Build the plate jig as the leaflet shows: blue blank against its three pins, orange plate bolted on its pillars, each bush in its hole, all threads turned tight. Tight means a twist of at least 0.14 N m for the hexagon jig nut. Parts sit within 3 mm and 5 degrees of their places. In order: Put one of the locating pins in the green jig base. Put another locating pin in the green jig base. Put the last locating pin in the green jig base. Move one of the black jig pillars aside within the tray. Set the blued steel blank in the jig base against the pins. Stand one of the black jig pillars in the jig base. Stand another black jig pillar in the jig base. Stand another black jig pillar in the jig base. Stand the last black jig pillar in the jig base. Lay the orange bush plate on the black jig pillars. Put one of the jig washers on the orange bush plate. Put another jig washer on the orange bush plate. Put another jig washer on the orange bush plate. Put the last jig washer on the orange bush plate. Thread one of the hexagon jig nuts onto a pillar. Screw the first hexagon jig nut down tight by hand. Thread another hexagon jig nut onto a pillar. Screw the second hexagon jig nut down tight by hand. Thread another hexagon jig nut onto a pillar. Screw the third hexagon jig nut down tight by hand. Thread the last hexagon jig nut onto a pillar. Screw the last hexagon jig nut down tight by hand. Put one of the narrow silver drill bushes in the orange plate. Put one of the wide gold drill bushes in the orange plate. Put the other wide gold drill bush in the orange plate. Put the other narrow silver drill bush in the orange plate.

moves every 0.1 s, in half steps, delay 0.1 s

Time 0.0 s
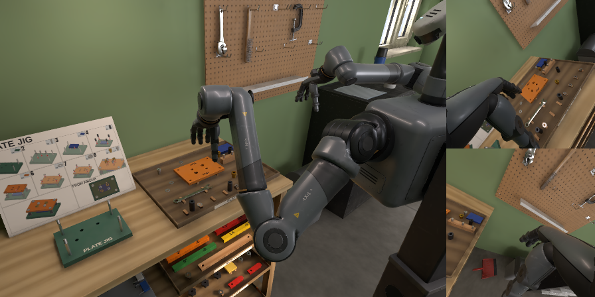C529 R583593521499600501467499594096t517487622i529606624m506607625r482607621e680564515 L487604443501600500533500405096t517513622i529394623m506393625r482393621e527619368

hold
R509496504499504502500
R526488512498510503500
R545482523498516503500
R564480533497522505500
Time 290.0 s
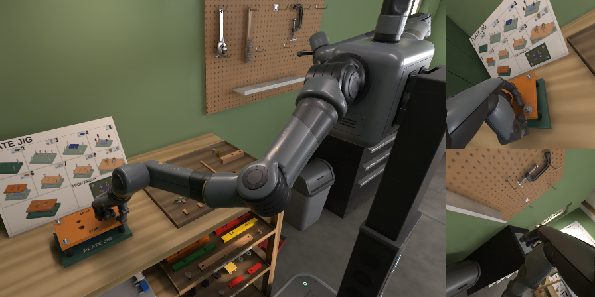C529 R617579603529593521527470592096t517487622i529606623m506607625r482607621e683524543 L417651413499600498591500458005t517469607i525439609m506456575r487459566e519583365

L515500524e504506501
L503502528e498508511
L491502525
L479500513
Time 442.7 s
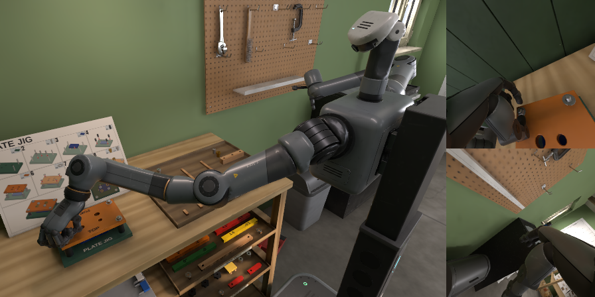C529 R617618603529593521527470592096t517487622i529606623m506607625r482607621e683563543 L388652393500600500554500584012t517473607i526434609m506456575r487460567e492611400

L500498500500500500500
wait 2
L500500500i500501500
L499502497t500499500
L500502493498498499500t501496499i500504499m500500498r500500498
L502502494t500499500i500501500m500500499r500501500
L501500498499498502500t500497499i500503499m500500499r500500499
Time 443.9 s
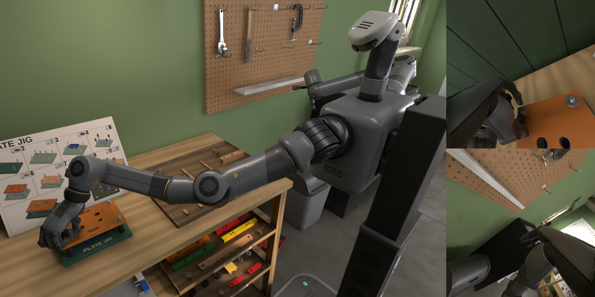C529 R617618603529593521527470592096t517487622i529606623m506607625r482607621e683563543 L388652392499600499553501585009t517471608i526436609m506456575r487460566e492611401

Lt500495500i499506500
hold
Li499506500
Lt500503500i499506500
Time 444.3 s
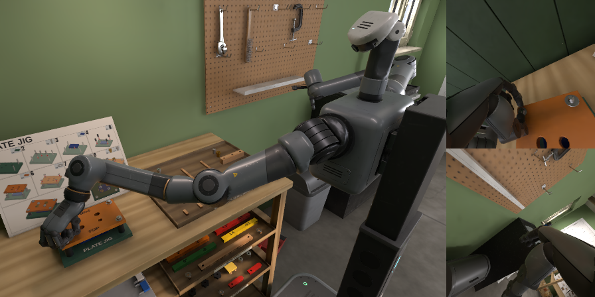C529 R617618603529593521527470592096t517487622i529606623m506607625r482607621e683563543 L388652392500600498553502585003t517468608i525441609m506456575r487460567e491611401

Li499506499
Lt501498498i500503497
Lt501495498i500504497m500500498r500500498
Lt501493498i500505497m500500497r500500497
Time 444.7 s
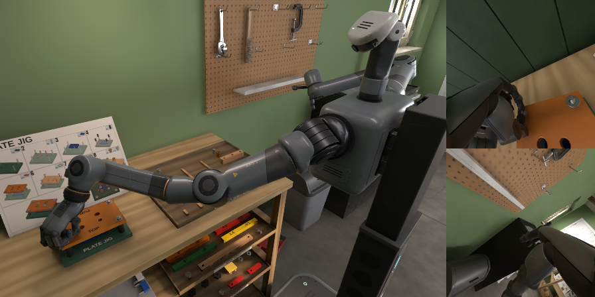C529 R617618603529593521527470592096t517487622i529606623m506607625r482607621e683563543 L388652392500600498553502585003t517470608i525445609m506456575r487460567e491610401

Lm500500497r500500497
Lt501494498i500507496m500500497r500500498
Lt501493497i499508495r500499498
Li499509495m500500498r500499498
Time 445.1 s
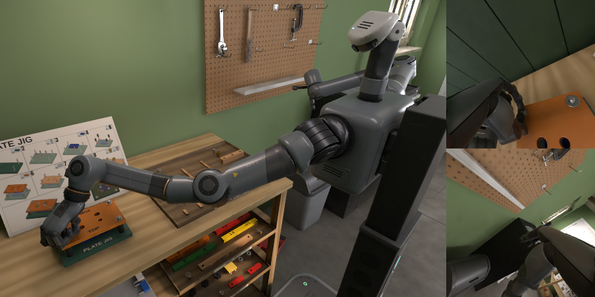C529 R617618603529593521527470592096t517487622i529606623m506607625r482607621e683563543 L388652392500600498553502585001t517468607i525444609m506456570r487459563e491611401

Lt501492497m500500498
hold
L500500500500502500500t501491496i499510493r500500499
L500500500500516500500
L500500500500530500500t502490496i499511493m500500499r500500498e517514456
L500498500500538500500
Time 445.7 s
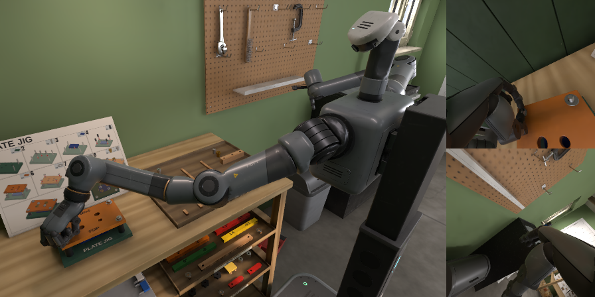C529 R617618603529593521527471592096t517487622i529606623m506607625r482607621e683563543 L388652392500600498557502582001t517468607i525444609m506456568r487459561e492611399

L498498499500540500500t502489495i499512492m500500498r500499499
L498498499500540500500
L500498500500538500500t502487494i499513491r500499499
L500498500500538500500
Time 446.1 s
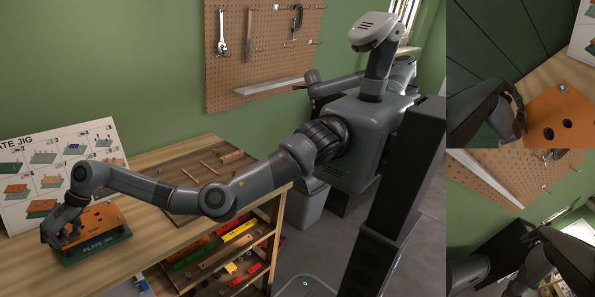C529 R617618603529593521527471592096t517487622i529606623m506607625r482607621e683563543 L387652392500600498578501563001t517468607i525444610m506456567r487458559e496614390

L500498500500540500500t502486494i499515490m500499499r500500499
L500496500500540500500m500499498r500500499
L500496500500538500500t502486493r500500499
L500498500500538500500t503485492i499516488r500500499
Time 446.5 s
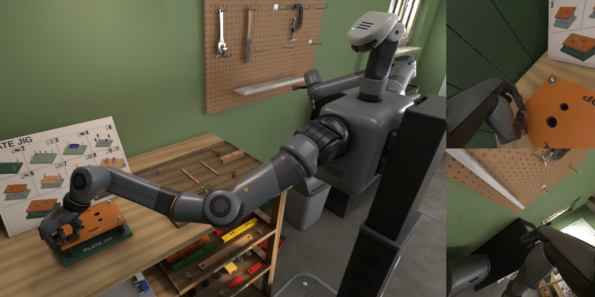C529 R617618603529593521527470592096t517487622i529606623m506607625r482607621e683563543 L387652392500600498592501538001t517467608i525444610m506455565r487458558e499614384

L500498500500538500500i499517488m500500499
L500496500500540500500
L500496500500540500500r500499499
L500496500500538500500
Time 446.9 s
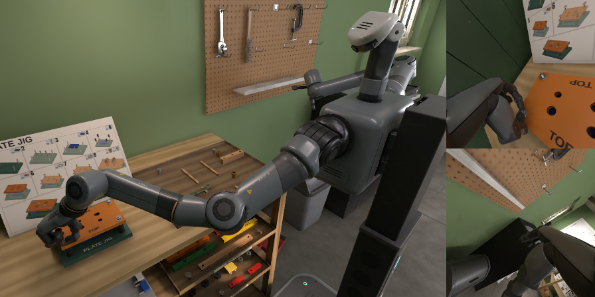C529 R617618603529593521527470592096t517487622i529606623m506607625r482607621e683563543 L387652392500600498599500511001t517467608i525444610m506455564r487458557e500613380

L499496502500538500500
L501496503500538500500
L501496503500536500500
L502496501500524500500
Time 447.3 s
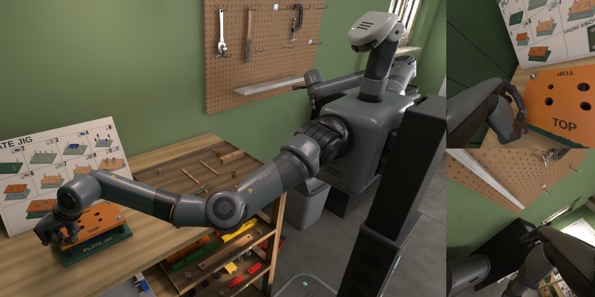C529 R617618603529593521527470592096t517487622i529606623m506607625r482607621e683563543 L387652392500600498598500482001t517467608i525444610m506455564r486457556e500611379

hold
hold
hold
Lt501492496i499509494
Lt500500499i500501500
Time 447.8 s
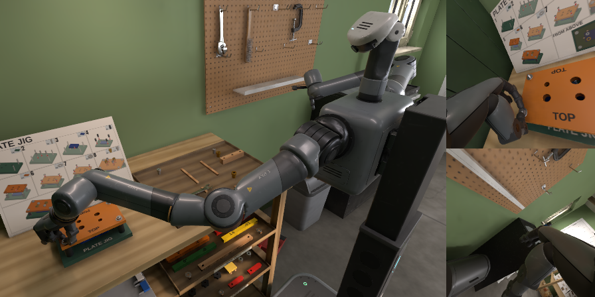C529 R617618603529593521527470592096t517487622i529606623m506607625r482607621e683563543 L387652392499600498596500472001t518467608i525444610m506455564r486457556e499610379

Lt500501500i500499500
Lt500502500i500498500
Lt500503500i500497500
Lt500506500i501492499m500501504r500501503
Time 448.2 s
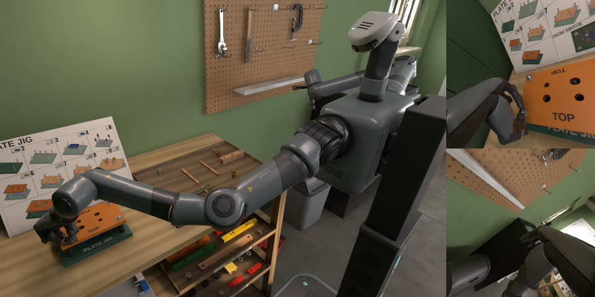C529 R618618603529593521527470592096t517487622i529606623m506607625r482607621e683563543 L387652392499600498596500472003t517469608i525443610m506455564r486457556e499610379

Li501492499m500501507r500501505
Lt500502500m500501507r500501505
L500500500m500500506r500501505
L500500500t500499500m500500504r500501505
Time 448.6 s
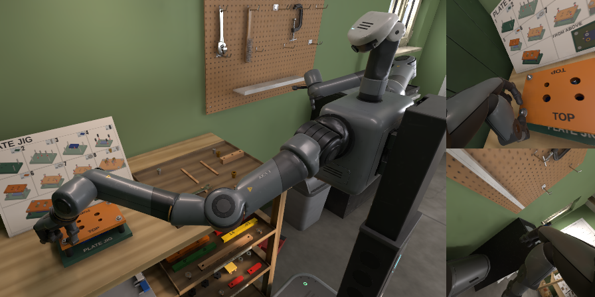C529 R617618603529593521527470592096t517487622i529606623m506607625r482607621e683563543 L387652392499600498596500472011t517473608i526435609m506456571r487458562e499610379

Lm500500503r500501504
hold
Lr500501501
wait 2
L500498500502484501500t500501500i500499500
